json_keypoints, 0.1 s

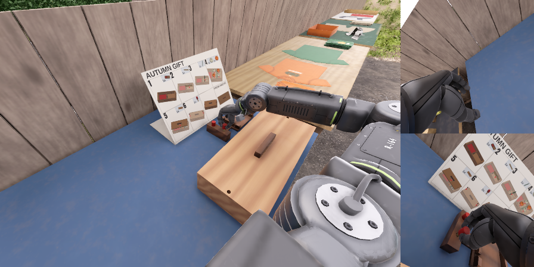R 441 -463 72, 5 1 -100, 100 6 5, 11, tips 13 30 103, 19 53 105, 5 53 104, -9 35 47, -18 35 43. L 282 457 192, 0 0 -100, -92 -40 0, 44, tips 13 -11 105, 17 -67 105, 3 -68 105, -11 -68 102, -24 -70 92. Base. Head -40 43. Camera 114 -54 505, 56 -47 -68, -64 -76 0
{"right": {"points": [435.2, -463.9, 191.5, 425.4, -463.9, 70.9, 455.8, -462.2, 72.3], "thumb": [13.1, 29.5, 103.4], "index": [19.5, 52.5, 104.7], "middle": [5.1, 52.8, 104.4], "ring": [-8.7, 35.3, 47.1], "little": [-18.2, 35.1, 42.9]}, "left": {"points": [282.0, 457.2, 312.0, 252.3, 444.7, 192.0, 311.4, 470.1, 192.0], "thumb": [12.7, -10.8, 104.5], "index": [17.5, -67.4, 105.4], "middle": [3.0, -68.1, 105.2], "ring": [-10.7, -68.0, 102.0], "little": [-23.6, -69.9, 92.1]}, "base": [0.0, 0.0, 0.000], "head": [-0.701, 0.749]}

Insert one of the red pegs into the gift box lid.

{"right": {"points": [434.6, -463.6, 197.9, 430.0, -463.5, 77.6, 450.0, -462.3, 78.5], "thumb": [14.9, 44.3, 97.7], "index": [18.8, 44.6, 102.1], "middle": [4.9, 46.3, 101.8], "ring": [-8.4, 35.0, 47.2], "little": [-17.9, 35.2, 43.0]}, "left": {"points": [282.1, 457.4, 312.0, 252.3, 444.7, 192.0, 311.6, 470.2, 191.9], "thumb": [12.8, -10.6, 104.5], "index": [17.4, -67.2, 105.4], "middle": [3.0, -67.8, 105.2], "ring": [-10.7, -68.1, 102.0], "little": [-23.5, -69.9, 92.1]}, "base": [-0.1, -0.1, 0.000]}
